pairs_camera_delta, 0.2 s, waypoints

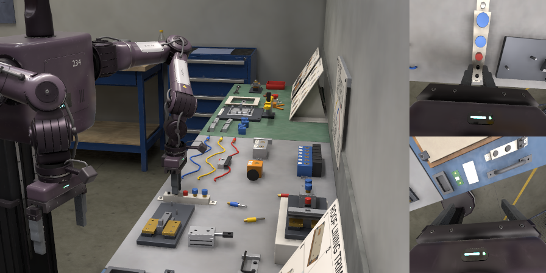R -287 193 972, 0 95 31, -43 28 -86, 110. L -92 170 1585, 0 95 31, -21 30 -93, 22. Base. Camera 694, -1 -95 -31

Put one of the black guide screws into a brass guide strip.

R: position x=+0 y=+0 z=+0 | L: position x=-1 y=+7 z=+2 rotation rx=+0.4 ry=-0.3 rz=-0.4 | base forward=+0 left=+0 turn_left=+0.0
